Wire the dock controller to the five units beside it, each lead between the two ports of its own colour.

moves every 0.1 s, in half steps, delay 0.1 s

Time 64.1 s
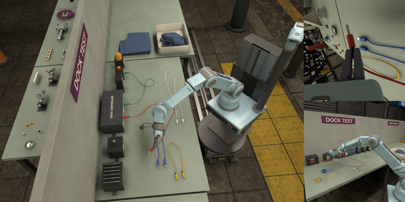C551 R490803413482562424488576564005e567747488

R473488429467542493500
R477492446473534499500e489518490
R482498462481526500500e486516500
R484498472484520501500e488514496
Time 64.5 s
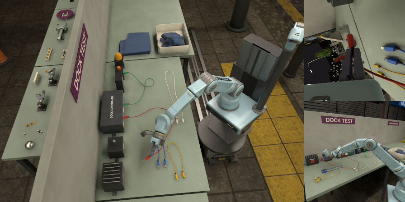C551 R484800396460544420513590542005e566751482

R486500471485520503500e500516481
R485506474485520503500e512520463
R483510478486520504500e523524447
R481514479487518506500e530528437
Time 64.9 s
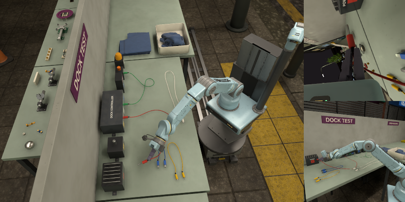C551 R481801390448534422517594529005e566755478

R481514479487518506500e534534432
R480514480487520509500e534542432
R471532485485522510500e529562428
R460554493486522512500e520586425
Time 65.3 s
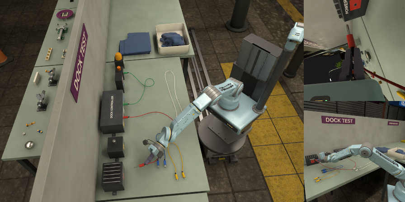C551 R477804385436524427516597518005e572762465

R456554498489518509500e507586441
R463536498493510507500
R474520500
R486512500498502501500
